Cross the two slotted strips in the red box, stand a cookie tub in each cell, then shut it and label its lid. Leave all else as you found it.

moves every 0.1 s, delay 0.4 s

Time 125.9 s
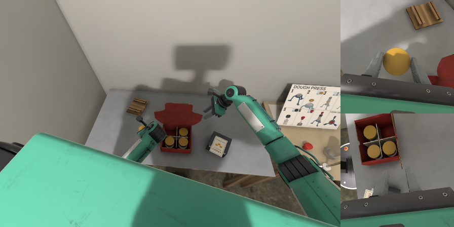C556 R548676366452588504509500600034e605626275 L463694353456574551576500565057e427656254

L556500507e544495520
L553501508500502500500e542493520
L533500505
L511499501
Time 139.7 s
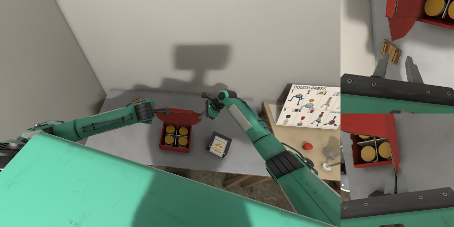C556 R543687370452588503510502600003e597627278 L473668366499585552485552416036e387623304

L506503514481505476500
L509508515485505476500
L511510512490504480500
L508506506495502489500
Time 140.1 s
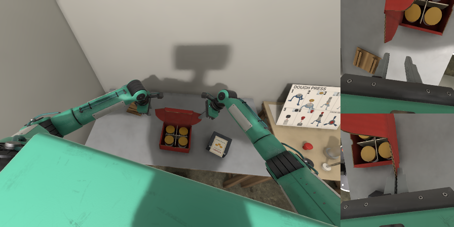C556 R543687370452588503510502600003e597627278 L472672369518597514490516402033e387620308

hold
hold
L500499497501500500500
L500499498
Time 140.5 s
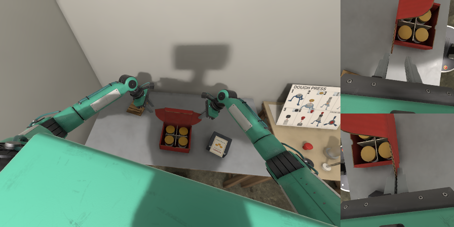C556 R543687369452588503510502600003e597627278 L475675376547588493486500401033e389621309

hold
hold
hold
R502499498
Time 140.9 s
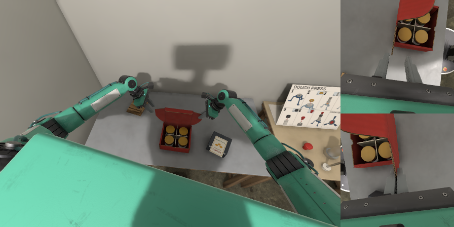C556 R543687370452588503510502600003e597627278 L475676376548588493486500401033e389622309

R503499498
hold
hold
R501499498
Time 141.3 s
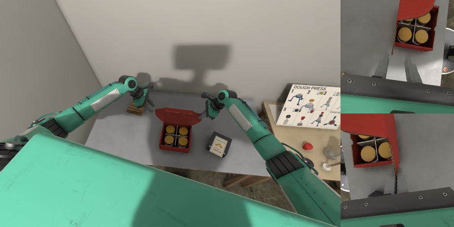C556 R543687370452588503510502600003e597627278 L475676376548588493486500401033e389622309

hold
L502499501499499500500
L503499506497498500500
L506502508496498500500
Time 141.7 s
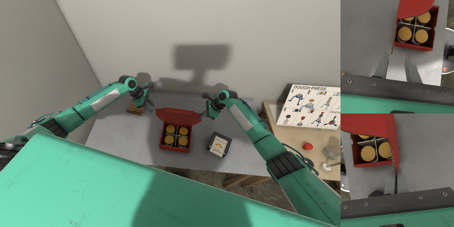C556 R544687369452588503510502599003e597627278 L475675376548588493486500401033e389622309

L510510504
L512518499499499501496
L513523496
L513521496500500500497
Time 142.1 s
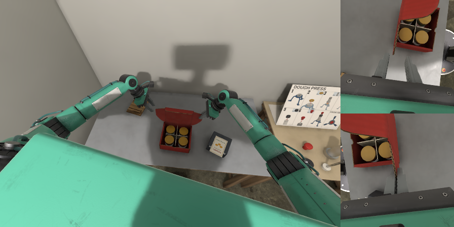C556 R544687369452588503510502599003e597627278 L476676378548587492487498401033e391622310

L509513497
L504505498
hold
hold
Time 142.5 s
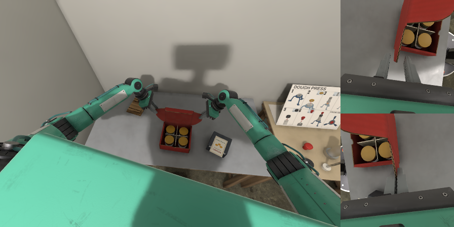C556 R544687369452588503510502599003e597627278 L481684378547588490488495401026e396625311

L500498499501500500496
hold
L501499499500500500496
hold
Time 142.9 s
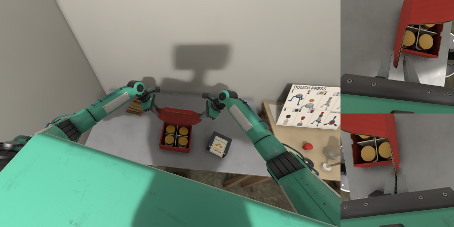C556 R544687369452588503510502599003e597627278 L482687378548587490488496401026e399626311

L501499499500500500496
hold
L500499498500500500496
hold
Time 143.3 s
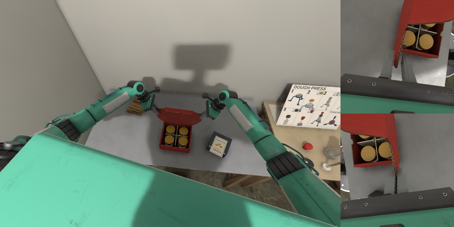C556 R544687369452588503510502599003e597627278 L482686378548587491488496401018e399626311

L500498499500500500497
L501498499
L501499499500500500497
hold
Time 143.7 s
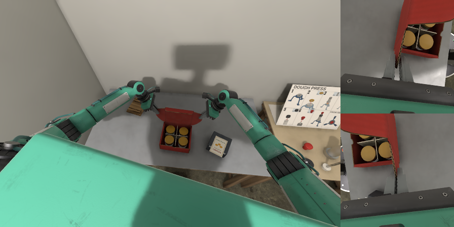C556 R544687369452588503510502599003e597627278 L482687378548587491488496401010e399626311

hold
hold
hold
L501498498500500501506
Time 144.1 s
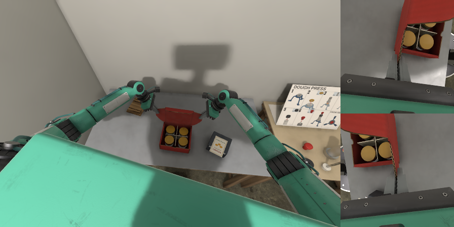C556 R544687369452587503510502599003e597627278 L482687378548587491488496401002e399626311

hold
L500498498
hold
hold
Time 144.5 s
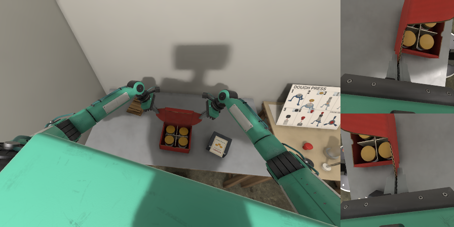C556 R544687369452588503510502599003e597627278 L482687378548587491488496401002e399626311

hold
hold
R500498494501510500500 L500498494500490501500
R499499489502520499500 L500498490500479501500
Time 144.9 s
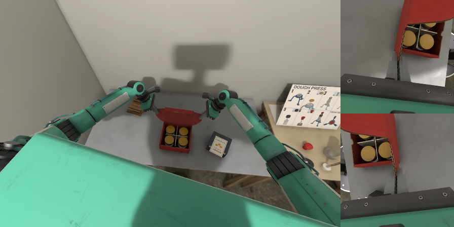C556 R544687369451587503510502599003e597627278 L482686378548587491488496401002e398626311

R497499485502528499500 L501499485501471501500
R495499485501533500500 L503499485501468501500
R493499487500535500500 L504499485500466501500
R492499489500535500500 L506500486500465501500
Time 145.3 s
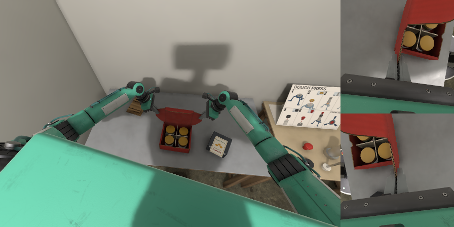C556 R543687368452588508519502598003e598628275 L482686376548588496497497400002e397627309

R490500490500535499500 L508500487499465501500
R488500491500535499500 L509500488499465501500e524527474
R487499492500535500500 L511500489500465501500
R487499494501535499500 L512500490500465501500
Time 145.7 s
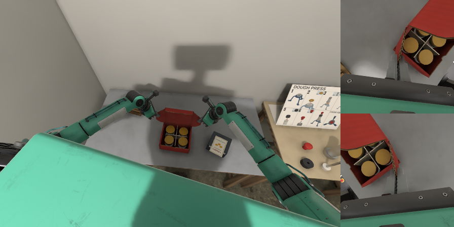C556 R541687363462588529562501579003e601636263 L483686371544588519543499410002e392631299

R486500496501533499500 L513499492500467501500
R486500497501531499500 L514499493499470501500
R488500498500525499500 L513499495499476501500
R490500498501518499500 L511500495501483500500
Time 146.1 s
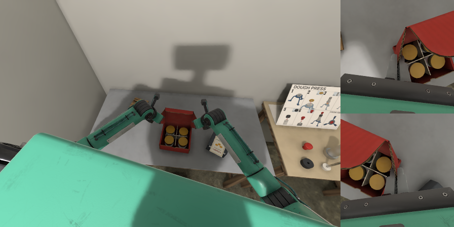C556 R537687360481588543593501538003e592644254 L487686367528588538582499442002e399641287

R493504493507509499500 L506503491507491499500
R495508486514502498500 L502507485514497498500
R496512479521499498500 L499511479520501497500
R497516476524499498500 L498515476523501497500
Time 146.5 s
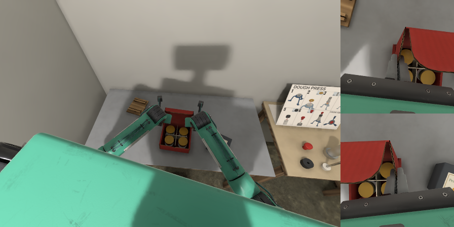C556 R532686359501588547600500496003e576650251 L491686365509588546598500480002e416650280

R497520477526499498500 L498519477526501497500
R498523479527499498500 L498522480527500497500
R498524482525499498500e487504458 L498523483525500497500e505501458
R498523485521499498500e491501474 L499522486521500498500e504500477
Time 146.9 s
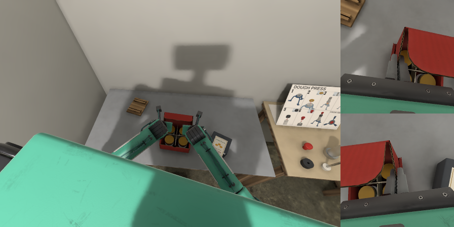C556 R531690353506575566600500491003e574653239 L491689359510575565599500485002e415652268

R498523489519499499500e495500488 L499521490520500498500e504500491
R498524491519499499500e500500499 L499521493519500498500e507502500
R498519492514498500500e504500506 L500516495515500498500e506503505
R499511495506497500506e505500504
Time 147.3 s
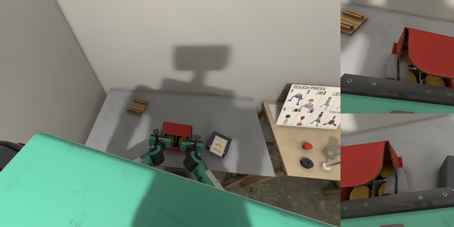C556 R530698347509545589600499490003e572656219 L490698352514546588599500485002e413652249

hold
hold
hold
hold
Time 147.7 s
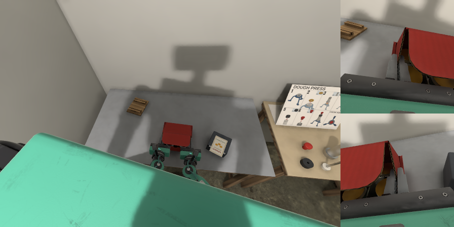C556 R530706344510522597600499490003e571656218 L490706348515523596599500484002e415652247

hold
L500499501500500500513
hold
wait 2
R499502498
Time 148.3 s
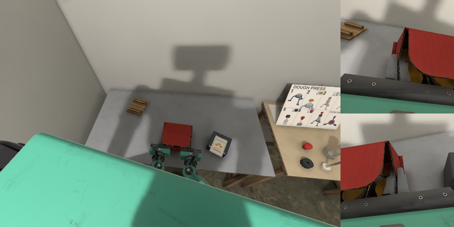C556 R530706344509522597600499491003e571656218 L490706348515523596599500484002e415653247

hold
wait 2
L498496489
L495492468
L485491464498498502500
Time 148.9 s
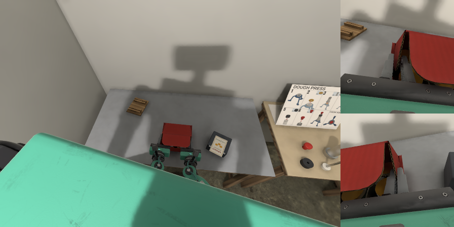C556 R529706343509522597600499491003e571656218 L490706348515523596599500484015e414653247

L470494481496495505500
L458498505495492507500
L452502521494491507500
L450503529493490508540
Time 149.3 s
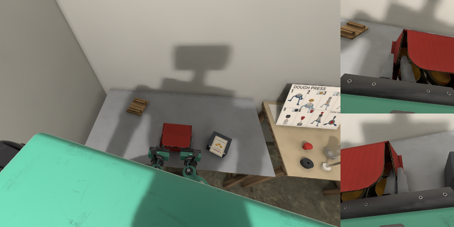C556 R529706343508522597600499492003e571656217 L489704340515524596599500484015e412651243

L449504530491490508540
L449505528490490508540e490498514
L449507527488490508540e489498519
L449509526486490508536e489498523
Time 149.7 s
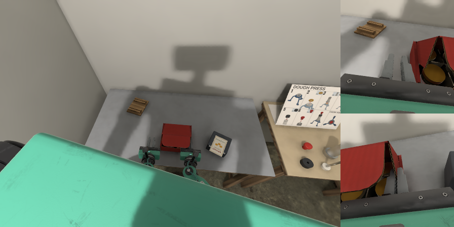C556 R529706343508522597600499492003e571656218 L471703345502532595599509495015e406649238

L449511525483490508500e488497528
L450514524479490507500e487496534
L454517521474492505500e488495540
L464519517470495502500e489493544
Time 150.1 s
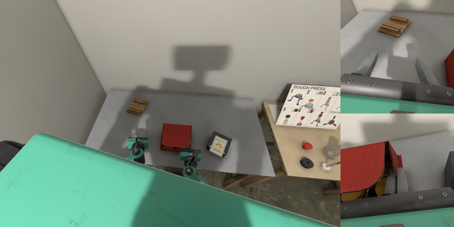C556 R529706343508522597600499492003e571656218 L449706357484545588598521507090e402648243

L478519512468498498500e492492546
L495517507469502494500
L511514503470506490500
L525510501472509486500
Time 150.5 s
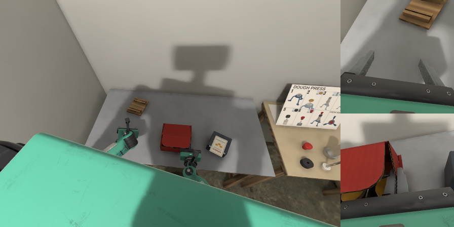C556 R529706343508522597600499492003e571656217 L429713367469568566594533509095e397646256

L536505500475511483500
L545500499478513480500
L552495498481514478500
L557489500484515476500
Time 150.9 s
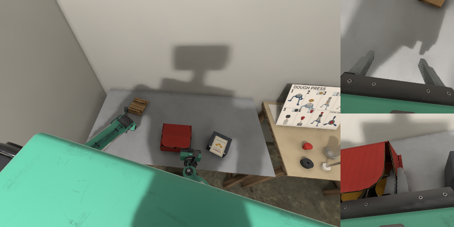C556 R529706343508522597600499492003e572656217 L428720371479592532596525491095e396643274

L560484501488515474500
L561480502491515474500
L560477501494514475500
L560474503497513475500
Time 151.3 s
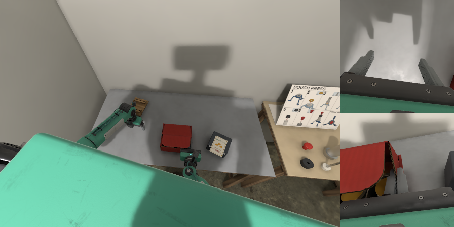C556 R529706343508522597600499492003e571656217 L447720371510599503595491470095e401642287

L558473504500512475500
L557472505502511476500
L556472503503511477500
L553482500503509481500
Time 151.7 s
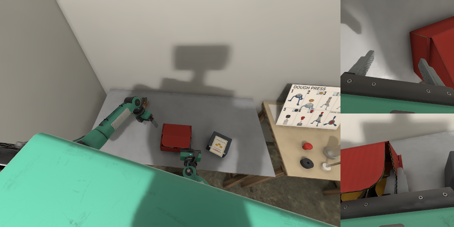C556 R529706343508522597600499492003e571656217 L472712372544589485577455454095e412643296

L547500495502506487500
L539513489502503493500
L530518487502502497500
L518515489
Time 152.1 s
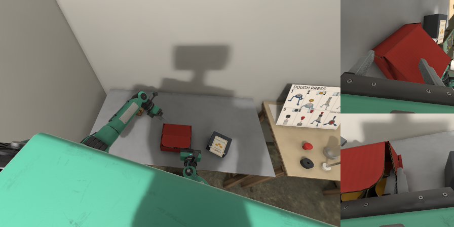C556 R529706343508522597600499492003e571656217 L495701374568570478549435442095e423643301

L507506494
hold
hold
hold
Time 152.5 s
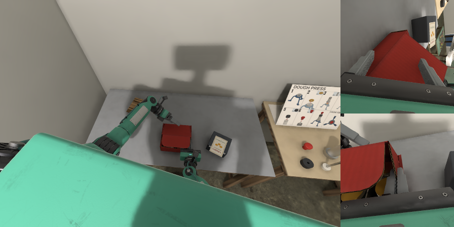C556 R529706343508522597600499492003e571656217 L510707370573564476539432438095e434645301

hold
hold
L500499500
hold
L500499500
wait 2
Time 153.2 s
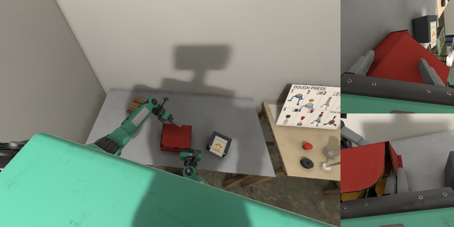C556 R529706343508522597600499492003e571656217 L511708369573564476539432438095e436645301

R501500500500500501512
hold
hold
hold
hold
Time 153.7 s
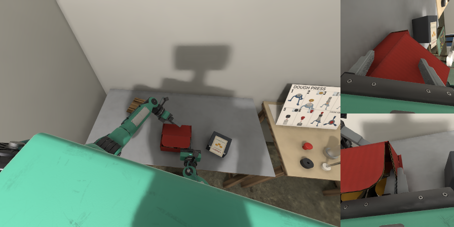C556 R529706343508522597600499492003e571656217 L511708369573564476539432438095e436645301

hold
hold
hold
R500499495
